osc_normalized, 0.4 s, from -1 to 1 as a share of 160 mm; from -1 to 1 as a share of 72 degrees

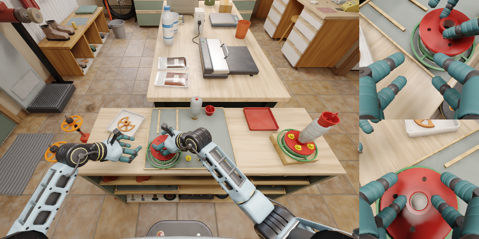R 453 76 94, 36 61 -71, 86 -51 0, 54, tips 19 -35 131, 19 35 131, -19 24 133, -19 -25 133. L 421 190 113, 48 -52 -71, -74 -67 -1, 36, tips 19 26 131, 19 -26 131, -19 -26 131, -19 26 132. Base. Head 0 53. Camera 126 2 685, 61 0 -80, 0 -100 0

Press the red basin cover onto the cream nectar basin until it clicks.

[0.000, -0.001, -0.005, 0.000, 0.000, 0.000, 0.03, 0.000, 0.000, 0.000, 0.000, 0.000, 0.000, 0.000, 0.000, 0.000, 0.000, 0.000, 0.000, 0.000, 0.000, 0.000, 0.000, 0.000, 0.000, 0.36, 0.000, 0.000, 0.000, 0.000, 0.000, 0.000, 0.000, 0.000, 0.000, 0.000, 0.000, 0.000, 0.000, 0.000, 0.000, 0.000, 0.000]
